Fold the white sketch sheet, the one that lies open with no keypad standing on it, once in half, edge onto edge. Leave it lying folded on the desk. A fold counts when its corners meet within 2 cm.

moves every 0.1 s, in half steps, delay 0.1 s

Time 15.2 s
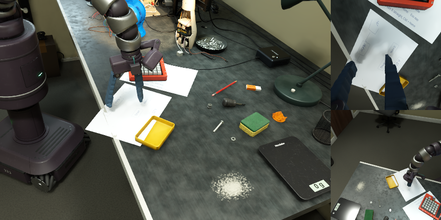C540 R485669459514599503594486531104e426568484

R517494486501538499503
R517494486501536499500
R517494486500536497503
R518492485500538497500
R520492486500538497500
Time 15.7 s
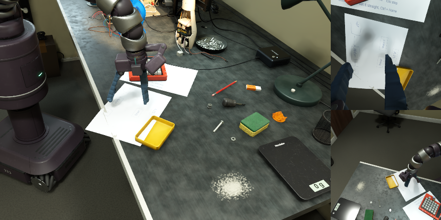C540 R490668455515599499599484495112e429571483

R517494486499534499500
R516492487499532499503
R511494492500524497500
R506498497501516499500
R501498499500508500500
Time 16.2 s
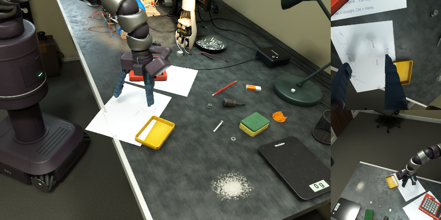C540 R494667451516599495593483466115e432574483

hold
R500494500499500499500
hold
R499498501
R497504503
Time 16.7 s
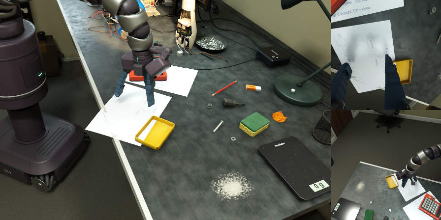C540 R495667451516599494592483464115e432575484

R496512501
R493522501
R493530501
R496526501499500499500
R497520500
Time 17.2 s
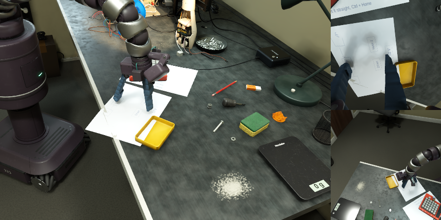C540 R494673451516599494592483464115e432576483

R497514500499500499500
R499510501
R499506501500500497500
R499508501
hold
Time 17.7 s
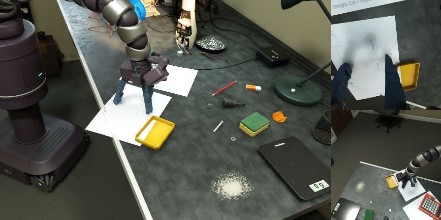C540 R493676451516599494592483464115e433578483

hold
hold
hold
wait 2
R501506501497500494500
R501508501499500496495
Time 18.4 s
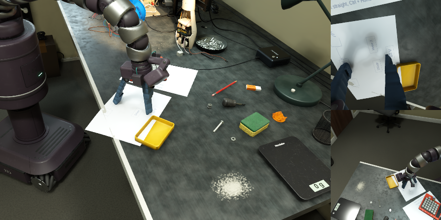C540 R493676451515599494592484464115e433579483

R501508501500500497500
R500508500500500500491
hold
R503508500500500497495
R501508501
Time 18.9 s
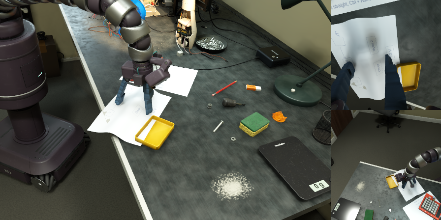C540 R493676451512599495592487464105e434581482

R501508501499500496497
hold
R501508501499500496500
hold
hold
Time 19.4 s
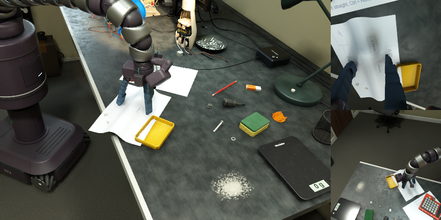C540 R493676451511599495593488464101e435583482

R503508500500500497496
R501508501500500497491
R501508501500500497500
R503508500500500497490
R503508500499500499500
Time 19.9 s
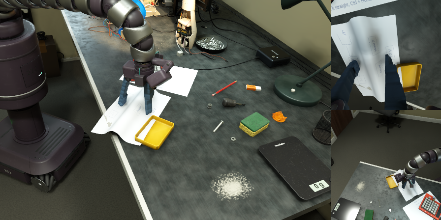C540 R493676451509600497593491464090e436585481

R506508500499500499489
R504506501501498499500
R506506500500498497489
R503506500499500499500
R503506500500500497489
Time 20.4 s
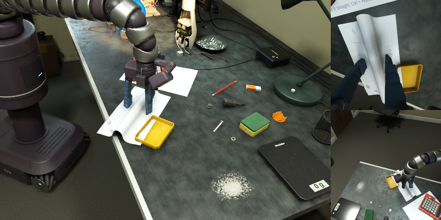C540 R493676451505600498593494464067e438590481

R503504500500500497500
R503504500500500497490
R501504501499500496500
R500502500497500494491
R499496501499500493500
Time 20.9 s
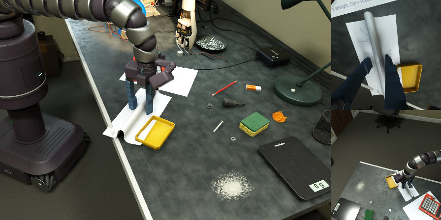C540 R493676451507600497593493464040e438589481

R500488500497500491490
R501482501496500487500
R500478503493500484491
R496478501493500484500
R499480501494500486493
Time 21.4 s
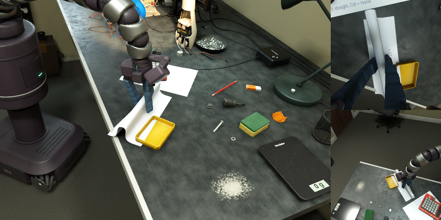C540 R494673451518598493592481465022e431575484

R499484501
R499484501500500497485
R499490501500500500500
R500490500
R499490501
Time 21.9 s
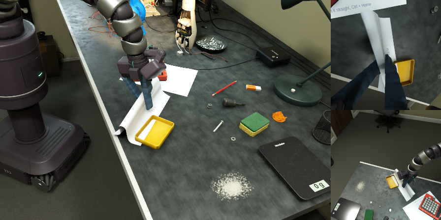C540 R494670451521597492591477465002e429572485

R499490501
R503484500499500496500
R506476497496500490500
R511462494493500484500
R518446493492500477500
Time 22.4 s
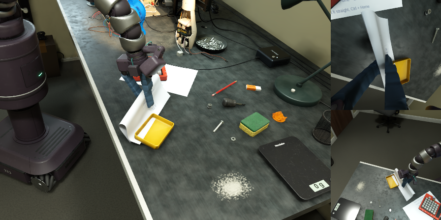C540 R495667451526596490590472465002e427569485

R521438493489500472500
R521442493487500470500
R520454494487500470500
R518468493487502470500
R516476490486502469500
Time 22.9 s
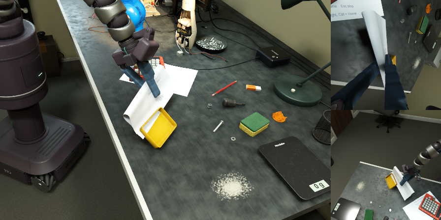C540 R501654448550584481579446469002e418558489

R513486496486500469500
R510494496487500470500
R510492496489502472500
R507494499492502480500
R503496500493500487500
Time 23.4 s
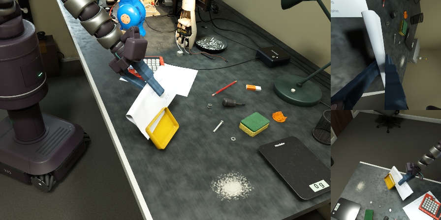C540 R505651447571565473561424476002e407561485

hold
R500498500
hold
hold
hold
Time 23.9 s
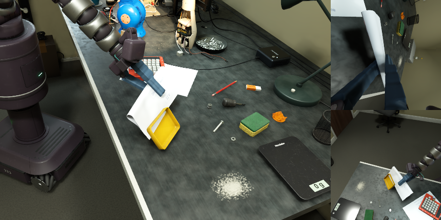C540 R505651447573562472558421478002e404564484

R499496501
hold
R494500503
R489506506
R480516508
R469526511
R460534517501500501500
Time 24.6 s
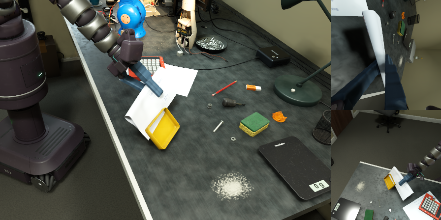C540 R502654447574561471557421478002e401566482

R456534521501500504500
R456532518503500506500
R457532520503500509500
R460530517504500510500
R463528514504500510500
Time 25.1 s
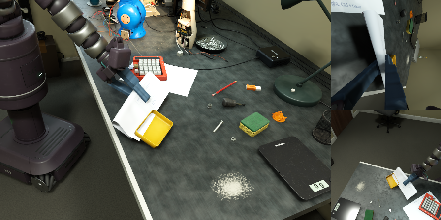C540 R492663452571564472560423477002e397568481

R467528513504500510500
R470528513504500513500
R477522511504500510500
R483514508501500507500
R489508506501500504500
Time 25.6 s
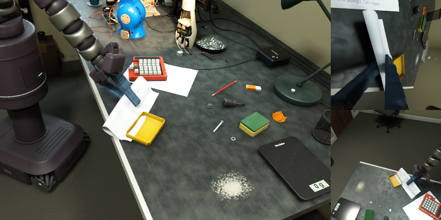C540 R483672455565572475567431474002e397567481

hold
hold
hold
R499492501
R500488500
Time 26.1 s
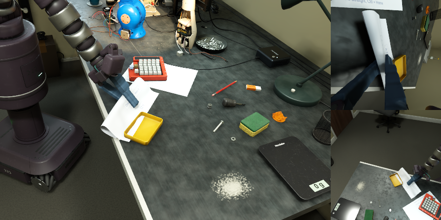C540 R482673456564573475568432473002e398567481

R503482500
R504476499499500499500
R510478499497500494500
R517484494496500490500
R524492490493500484500
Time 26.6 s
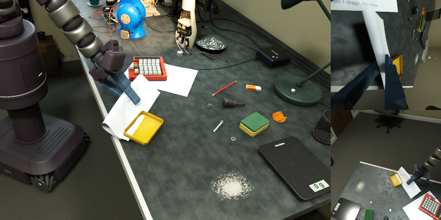C540 R484668455566571474566430474002e397565482

R528496489493500482500
R530498487493500482500
R531498489493500484500
R528500489493500487500
R527502490494500489500
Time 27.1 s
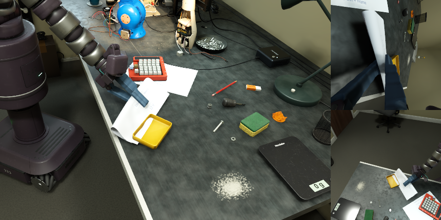C540 R493668451576559471555419479002e395577477

R518500493497500491500
R510498496497500494500e493526496
R504496499
hold
hold
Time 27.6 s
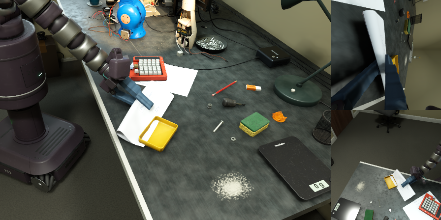C540 R497669450578555470551416481002e394583476

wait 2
R501498501
R503502500501500501500
R504506499503500506500
R506510500503500509500
R506506500501502507500
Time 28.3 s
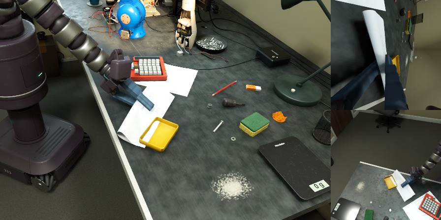C540 R497670449577557471553418480002e396583476

R504502499501502504510
R501498499503500506505
R500494500503500509511
R497490500506500514500
R500486500508500520500
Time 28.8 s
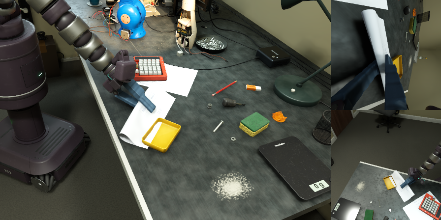C540 R498672449573563472558422477007e401579478

R500486503510500524514
R501488507510498524500
R501488504511500526500
R497490503513500530516
R497492503513498533500
